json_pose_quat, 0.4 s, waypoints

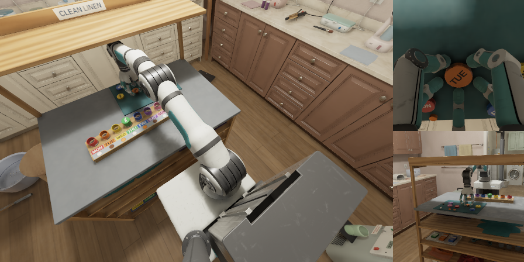R 794 56 28, 1 0 -100, 85 53 1, 48, tips 0 -32 146, 31 -10 146, 19 26 146, -19 26 146, -31 -10 146. Base. Camera 0 147 676, 43 -30 -85, -58 -82 0
{"arm": {"position": [0.794, 0.056, 0.028], "rotation": [0.006, 0.483, 0.876, 0.004], "gripper": 0.048, "thumb": [0.000, -0.032, 0.146], "index": [0.031, -0.010, 0.146], "middle": [0.019, 0.026, 0.146], "ring": [-0.019, 0.026, 0.146], "little": [-0.031, -0.010, 0.146]}, "base": [0.000, 0.000, 0.000]}

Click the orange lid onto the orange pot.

{"arm": {"position": [0.794, 0.056, 0.024], "rotation": [0.012, 0.480, 0.877, 0.005], "gripper": 0.036, "thumb": [0.000, -0.025, 0.146], "index": [0.025, -0.009, 0.146], "middle": [0.015, 0.022, 0.146], "ring": [-0.014, 0.020, 0.147], "little": [-0.027, -0.009, 0.146]}}
